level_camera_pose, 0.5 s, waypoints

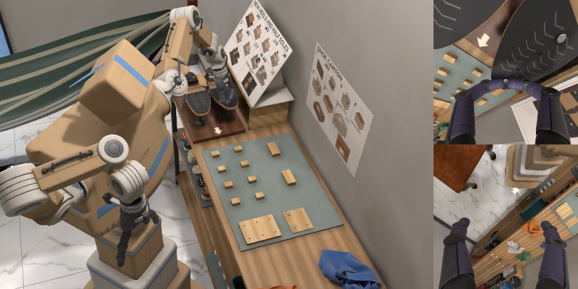R -182 1119 753, 0 100 0, 51 0 86, 126, tips 0 -74 146, 0 74 147. L 77 1466 1685, 28 95 -14, 45 -1 89, 4, tips 0 11 129, 0 -10 130. Base. Camera 1619, 1 72 70, 100 -1 0
R454780438500600500551500586126t500500500i500500500 L519867671528595486545499589004t500500500i500500500 B500500500

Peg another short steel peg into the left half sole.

R455780438 L519868671528595486545500589000t500498499i500503499
